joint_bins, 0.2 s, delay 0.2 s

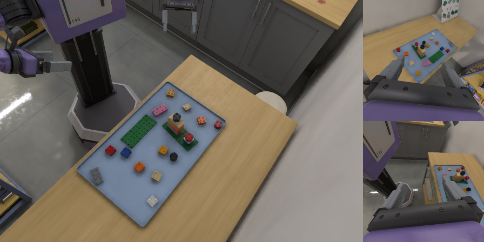R joints 144 94 56 125 120 93 -106, 352 -212 321, -8 84 -54, 92 26 28, 94. L joints 129 92 78 141 -71 -66 -136, 445 209 332, 68 -44 -58, -52 -85 4, 94. Torso joints 780. Base. Camera 1029 -298 1030, -34 36 -87, 59 80 10

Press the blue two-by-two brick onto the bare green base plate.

129 130 129 130 127 129 129 255 129 129 129 130 129 127 129 255 128 154 128 128
